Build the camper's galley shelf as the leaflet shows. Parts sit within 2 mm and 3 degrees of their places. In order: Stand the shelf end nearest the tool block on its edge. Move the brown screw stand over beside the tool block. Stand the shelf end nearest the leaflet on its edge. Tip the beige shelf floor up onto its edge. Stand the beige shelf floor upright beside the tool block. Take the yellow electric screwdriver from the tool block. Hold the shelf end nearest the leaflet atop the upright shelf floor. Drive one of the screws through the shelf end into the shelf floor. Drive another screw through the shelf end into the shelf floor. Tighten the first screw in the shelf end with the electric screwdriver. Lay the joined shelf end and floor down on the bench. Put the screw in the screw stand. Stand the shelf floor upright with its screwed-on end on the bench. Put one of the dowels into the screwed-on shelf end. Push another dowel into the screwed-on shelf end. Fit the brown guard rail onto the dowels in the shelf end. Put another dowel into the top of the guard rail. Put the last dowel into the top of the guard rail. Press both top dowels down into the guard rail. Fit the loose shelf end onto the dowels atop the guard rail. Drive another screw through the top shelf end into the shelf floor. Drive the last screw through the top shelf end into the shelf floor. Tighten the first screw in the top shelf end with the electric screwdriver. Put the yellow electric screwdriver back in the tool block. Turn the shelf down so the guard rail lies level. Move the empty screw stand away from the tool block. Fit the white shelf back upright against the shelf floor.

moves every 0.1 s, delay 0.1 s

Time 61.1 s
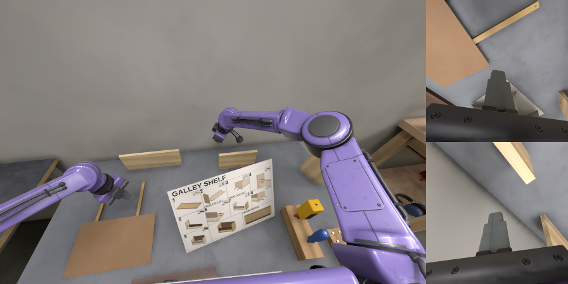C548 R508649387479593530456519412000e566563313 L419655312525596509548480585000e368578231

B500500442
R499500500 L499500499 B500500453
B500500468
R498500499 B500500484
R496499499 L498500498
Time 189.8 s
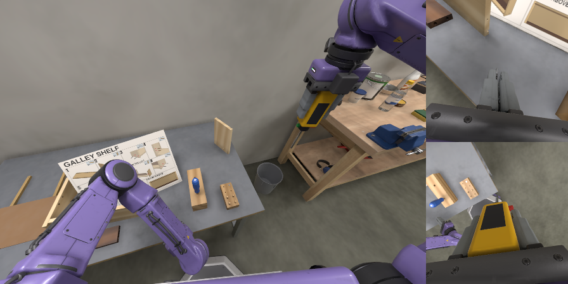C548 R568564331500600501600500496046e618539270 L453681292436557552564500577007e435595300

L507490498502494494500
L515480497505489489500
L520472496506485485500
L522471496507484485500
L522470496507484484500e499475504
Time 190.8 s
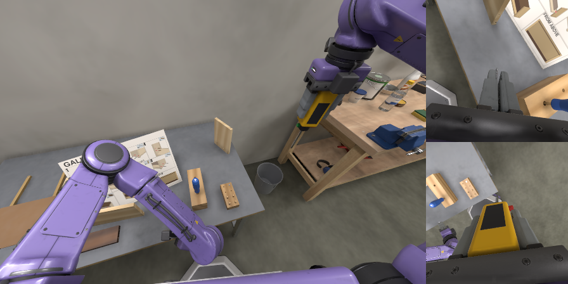C548 R568564331500600501600500496046e618539270 L468661290443572540526470592007e436578302

L522470496507484484500e496478499
L523470496507484484500e496479499
L524471498507484484500
L525473501507484484500
L527477506506484485500
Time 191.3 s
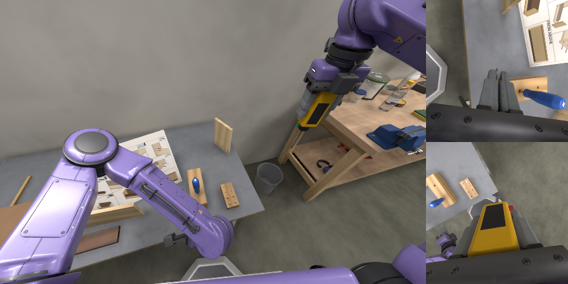C548 R568564331500600501600500496046e618539270 L478648289453581535495458591007e436569302

L529483511506484484500e500492498
L529494518506484484500e498503500
L527504523507484484500e495513502
L523513526507484484500e494521502
L520518527507484484500
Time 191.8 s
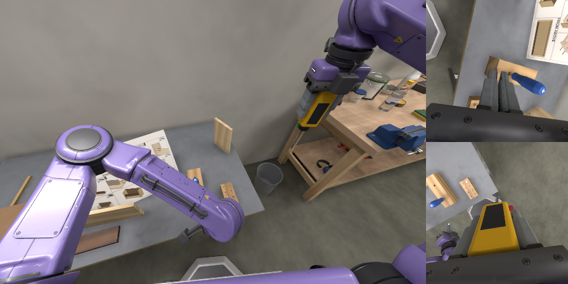C548 R568564331500600501600500496046e618539270 L490644295465587533464455581007e435566302

L519521527507484484500
L518521527507484484500
Re500499499 L518522527507484484500e493526500
L517522528507485484500e492526499
L517522528507485484500e495528498
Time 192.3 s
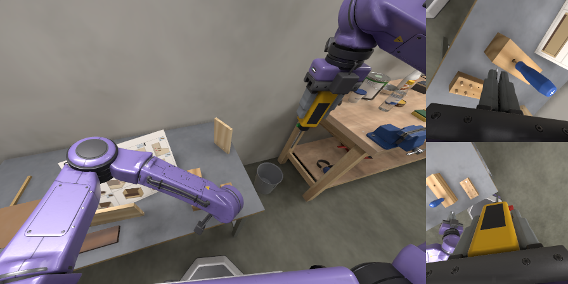C548 R568564331500600501600500495046e618539270 L499653307477591535435459564007e433575302

L517522528508485484500
L518522528508484484500
L518522528508484484500
L518521528507484483500e499524496
L517521528507485483500
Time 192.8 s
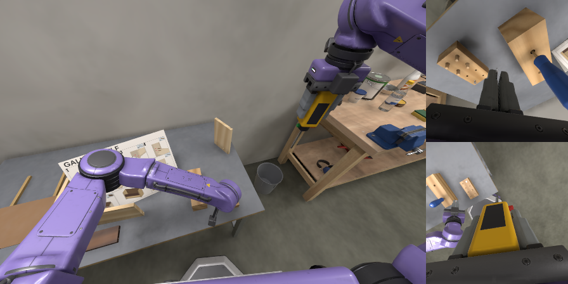C548 R568564331500600501600500496046e618539270 L507662319489591541414471542007e432586301

L517521528507485483500
L516521529507485484500
L517521528507484484500
L516520526507485485500e508521495
L511514518505490489500
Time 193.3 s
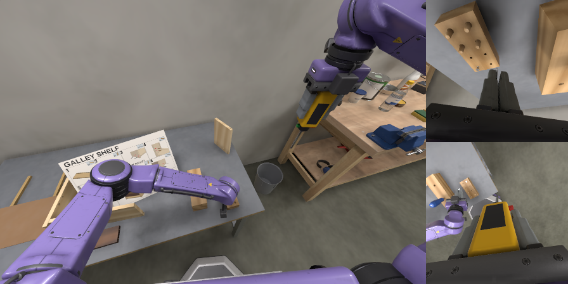C548 R568564331500600501600500496046e618539270 L514671332500588548402491518007e434595300

L505508509503495494500
hold
hold
hold
hold
hold
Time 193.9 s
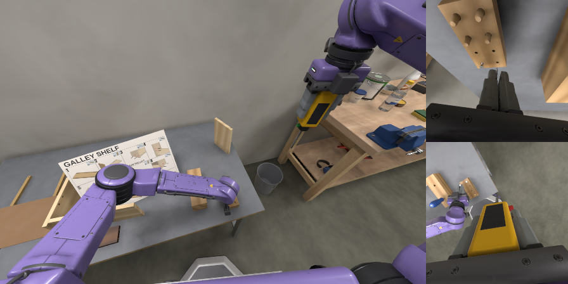C548 R568564331500600501600500496046e618539270 L516674335504586552401498511007e435599299

L500504500
L500507500
L500509499
L500507500501500500500
L500506500
L500505500
